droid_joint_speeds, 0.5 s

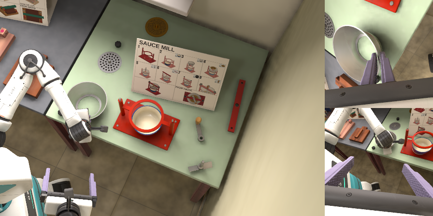R joints 88 21 -25 116 -72 101 41, 306 -4 395, 7 74 -67, 89 -35 -30, 128. L joints 112 43 -118 124 -95 98 66, 387 291 69, 9 48 -87, -17 -86 -49, 10. Torso joints 303. Base. Camera 487 -313 1651, 13 33 -94, 95 -31 2

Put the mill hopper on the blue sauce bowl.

[0.00, 0.00, 0.00, 0.00, 0.00, 0.00, 0.00, 0.00, 0.00, 0.00, 0.00, 0.00, 0.00, 0.00, 0.00, 1.00, 0.000, 0.000, 0.000, 0.000]
